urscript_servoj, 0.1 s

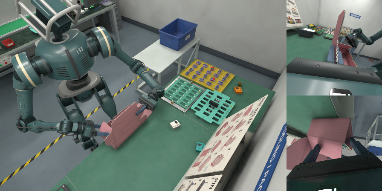R joints 12 29 -35 116 58 -57 116, 395 -10 878, 27 78 -57, -89 -1 -45, 96. L joints 4 35 -4 93 123 -69 -83, 445 186 951, 27 -96 0, -96 -27 3, 2. Torso joints 421. Base. Camera 991 -72 1755, -58 33 -74, 55 84 -6
servoj([0.2025, 0.5004, -0.6166, 2.0281, 1.0061, -0.9936, 2.0278]) # right
rq_move(34) # right
servoj([0.0767, 0.6049, -0.0752, 1.6275, 2.1552, -1.2020, -1.4546]) # left
rq_move(249) # left
set_torso([0.421])
set_base([0.000, 0.000, 0.0000])

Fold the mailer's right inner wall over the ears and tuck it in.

servoj([0.1957, 0.4550, -0.6512, 2.0154, 0.9484, -0.9835, 2.0432]) # right
servoj([0.0756, 0.6011, -0.0860, 1.6089, 2.1504, -1.2081, -1.4506]) # left
rq_move(255) # left
set_base([0.000, 0.000, -0.0003])
